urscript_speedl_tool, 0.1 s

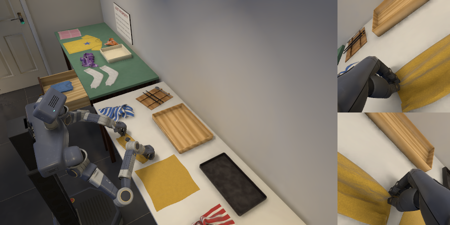R -143 1336 1053, 0 100 0, 74 0 67, 0, tips 14 39 125, 22 51 126, 4 50 126, -13 47 122, -27 49 109. L -344 1331 1257, 0 100 0, -75 0 -66, 0, tips 15 -41 125, 21 -53 126, 5 -48 124, -12 -47 122, -27 -49 109. Base. Camera 2159, 0 66 75, 100 0 0

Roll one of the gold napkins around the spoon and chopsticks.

speedl(in_tool([0.001, 0.000, -0.026, 0.00, 0.00, 0.00]), a=5) # right
rq_move(255) # right
set_thumb([0.000, 0.000, 0.000]) # right
set_index([0.000, 0.000, 0.000]) # right
set_middle([0.000, 0.000, 0.000]) # right
set_ring([0.000, 0.000, 0.000]) # right
set_little([0.000, 0.000, 0.000]) # right
speedl(in_tool([0.001, 0.003, -0.040, 0.00, 0.00, 0.00]), a=5) # left
rq_move(255) # left
set_thumb([0.000, 0.000, 0.000]) # left
set_index([0.000, 0.000, 0.000]) # left
set_middle([0.000, 0.000, 0.000]) # left
set_ring([0.000, 0.000, 0.000]) # left
set_little([0.000, 0.000, 0.000]) # left
set_base([0.000, 0.000, 0.00])
